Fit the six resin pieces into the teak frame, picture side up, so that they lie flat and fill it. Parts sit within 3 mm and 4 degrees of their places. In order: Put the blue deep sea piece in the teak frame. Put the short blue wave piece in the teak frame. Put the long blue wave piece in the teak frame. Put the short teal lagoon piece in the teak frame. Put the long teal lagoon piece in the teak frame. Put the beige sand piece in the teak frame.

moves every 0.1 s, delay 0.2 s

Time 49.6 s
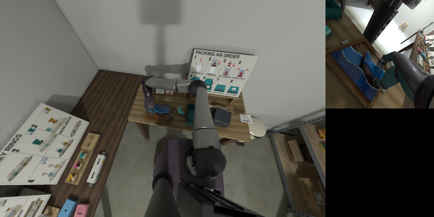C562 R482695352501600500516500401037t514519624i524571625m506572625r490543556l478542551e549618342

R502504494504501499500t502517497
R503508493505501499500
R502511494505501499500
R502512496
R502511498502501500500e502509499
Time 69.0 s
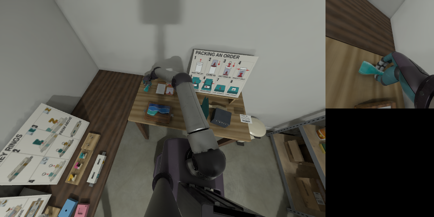C562 R467700418500600500414500550013t514532624i524559626m506560625r491541562l480539556e526601339

R516470452500469500500m499492496r500501497l500501498
R519476445499465500500
R520480443499464500500
R521483441499463500500t503519494r500501498l500501499
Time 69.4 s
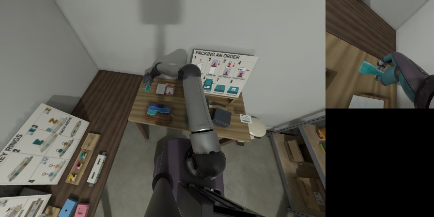C562 R470687408500600501404500529013t514532625i524559626m507560625r490540559l479539553e533588338

R522486441499463500500
R522489441499462500500
R522492441499462500500r500502499l500501499
R522495442499462500500
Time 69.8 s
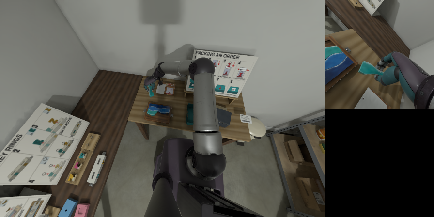C562 R476681390500600501401501488013t514531625i524559626m506560625r490542556l478541552e543579335

R523499442499462500500e507488494
R523503442499462500500
R524507443499463500500
R524511444499463500500
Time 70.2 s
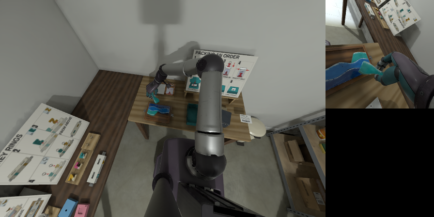C562 R483679371500600501415501447013t514531625i524559626m506560625r490543556l478542551e548574333

R525516445499463500500
R524522449499465499500
R521527456499470499500
R516528467499477499500
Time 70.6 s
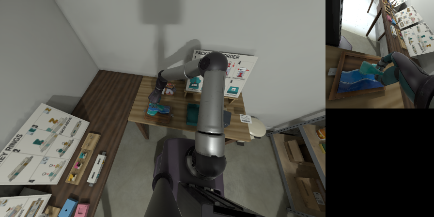C562 R491683353500600501444501417013t514531625i524559626m506560625r490543556l478542551e549571331

R510525480
R506518490500494500500
R503510496500498500500
hold
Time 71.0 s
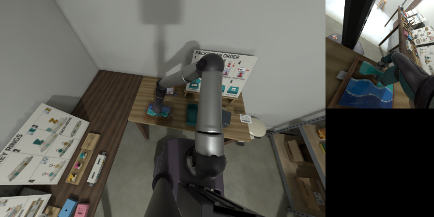C562 R496692341501600500471500404013t514531625i524559626m506560625r490543556l478542551e547574333

hold
hold
hold
hold
Rt504519494
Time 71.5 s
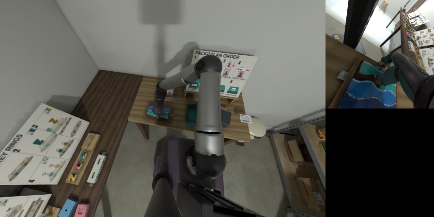C562 R497694340501600500472500404013t514531625i524559626m506560625r490543556l478542551e547576334

hold
hold
R500502499501501500500
R500506499501503499500
R500511498501503498500
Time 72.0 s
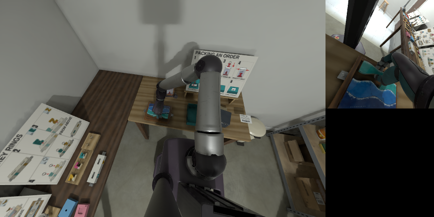C562 R497694340501600500472500404013t515531625i524559626m506560625r490543556l478542551e547576334

R500514498501503498500
R500514498
R500512499
R501507499
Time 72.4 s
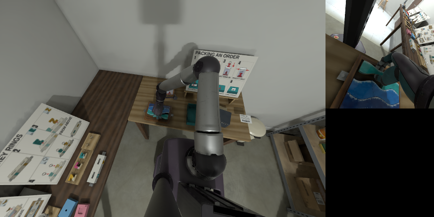C562 R497698340503600501469502405013t515531625i524559626m506560625r490543556l478542551e546577335

R501503499
hold
hold
hold
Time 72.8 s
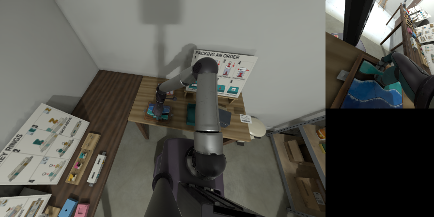C562 R497701340503600501469502405013t515531625i524559626m506560625r490543556l478542551e545580336

Rt501510498i499494499m500497499
R501499500t501500500i500499500m500499500
Rt500498500i500502500m500502500
R500498500502500500500t500496500i500504500m500504500
R500496497510500498500i500505500m500505500
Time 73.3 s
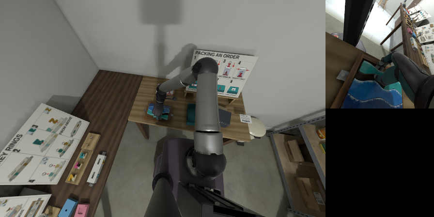C562 R497701340503600501469502405015t515530625i524560626m506560625r490543556l478542551e545580336

R500494494519500496500t500497500m500503500
R503494492523503494500t500500499i500503499r500498504l500498504
R507495492522505494500m500501500l500499503
R509497499515505496500r500498507l501498506
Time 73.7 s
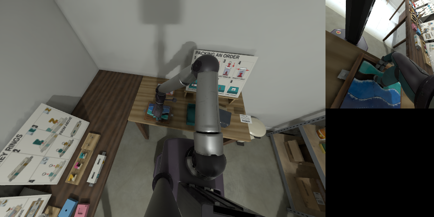C562 R497700339506599514469515406023t515526625i524565626m506565625r490543556l478542551e543575334

R509498507t500501500e493489492
R508499513r500500502l500500503
R507500515i499499500r500500502l500500502
R505500512r500500502l500500502
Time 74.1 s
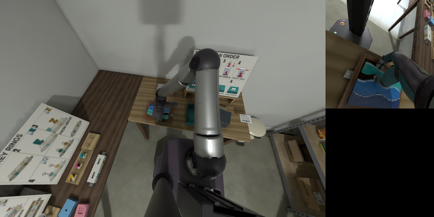C562 R500699341511595529466531411023t515528624i524566625m506566625r490541563l479539557e539566328

R504500507r500499503
hold
hold
hold
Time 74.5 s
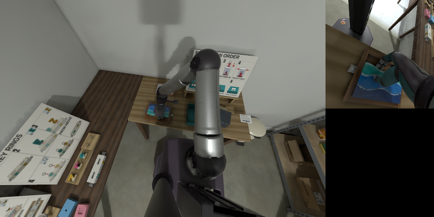C562 R501699344511595529466531411023t515528624i523566625m506566625r490540565l478539559e539566329

R499499496i501499500
R498499494m500499500
hold
R500499498
R502499502
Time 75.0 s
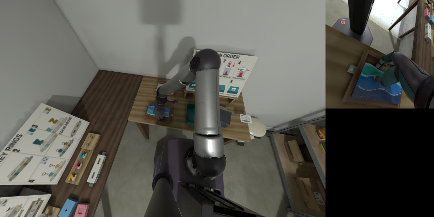C562 R501699344511595529466531411022t515528624i524565625m506566625r490540566l478539559e539566329

R503499504i499500500
R502500504
hold
hold
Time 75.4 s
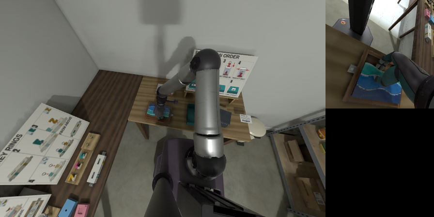C562 R501699344511595529466531411023t515528624i524566625m506566625r490540566l478539559e539566329

R501499500i500499500
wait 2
R501493500t500492500i500507500m499507500
R502485500i500509499m499509499
R506472499500503500500i500509499m499509499
R513462498500507500500i500503500m500503500
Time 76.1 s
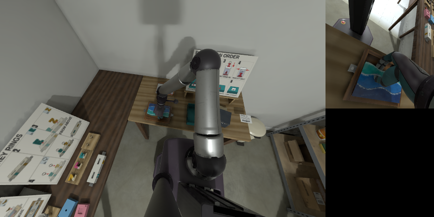C562 R501699345511595529466531411024t515528624i524567626m507567626r490540566l478539559e540566329

R526453499499515500500i500499500m501499500
R539449499499522501500
R549450499498529501500
R555453499498532502500
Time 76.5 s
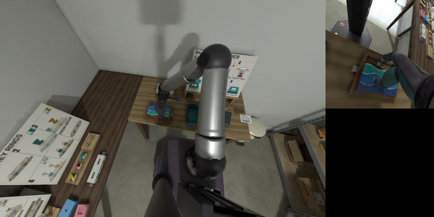C562 R504688345513595528460531414040t515520624i524575625m506575625r490540566l478539559e545558323

R557457499498534502500
R559460499498535502500e527471456
R560463498498536502500
R560465499498536502500
